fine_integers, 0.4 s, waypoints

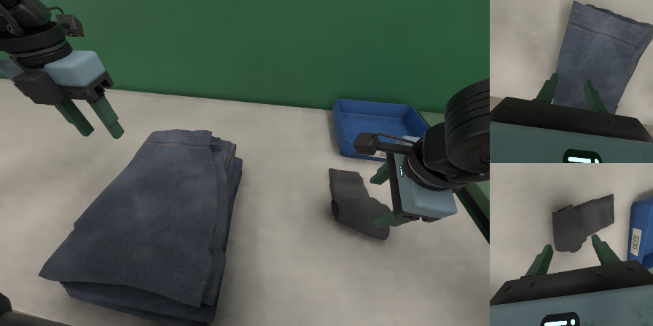R 474 -196 914, 27 -1 -96, 96 -6 27, 74. L 462 314 1019, 8 -2 -100, 3 -100 2, 50. Base. Head 10 45. Camera 221 14 1224, 70 12 -71, 17 -98 0
47411,-19614,91380,21409,20086,2784,7427,46181,31362,101879,31178,443,1249,4960,0,0,0,1743,7867

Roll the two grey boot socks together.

45569,-19532,91380,21408,20108,2763,7427,46176,31443,101948,31181,441,1258,4960,1891,0,0,1729,7876
